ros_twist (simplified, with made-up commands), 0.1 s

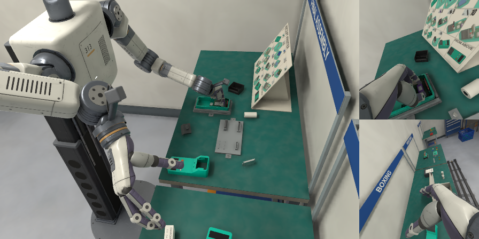R 490 -462 503, 83 4 -56, -11 -97 -23, 96, tips 15 -12 123, 21 106 124, 4 106 125, -13 107 122, -28 104 102. L 499 367 41, 36 1 -93, 2 -100 0, 10, tips 15 -29 124, 16 -63 125, 7 -45 63, -11 -43 56, -22 -42 51. Camera 618 -739 961, -23 70 -68, 97 22 -9

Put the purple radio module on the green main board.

right_twist: {linear: {x: 0.000, y: 0.000, z: 0.000}, angular: {x: 0.00, y: 0.00, z: 0.00}}
right_gripper: {position: 0.096}
right_thumb: {thumb_x: 0.000, thumb_y: 0.000, thumb_z: 0.000}
right_index: {index_x: 0.000, index_y: 0.000, index_z: 0.000}
right_middle: {middle_x: 0.000, middle_y: 0.000, middle_z: 0.000}
right_ring: {ring_x: 0.000, ring_y: 0.000, ring_z: 0.000}
right_little: {little_x: 0.000, little_y: 0.000, little_z: 0.000}
left_twist: {linear: {x: 0.000, y: 0.000, z: 0.000}, angular: {x: 0.00, y: 0.00, z: 0.00}}
left_gripper: {position: 0.000}
left_thumb: {thumb_x: -0.009, thumb_y: 0.020, thumb_z: 0.010}
left_index: {index_x: -0.009, index_y: -0.021, index_z: 0.008}
left_middle: {middle_x: 0.000, middle_y: 0.000, middle_z: 0.000}
left_ring: {ring_x: 0.000, ring_y: 0.000, ring_z: 0.000}
left_little: {little_x: 0.000, little_y: 0.000, little_z: 0.000}
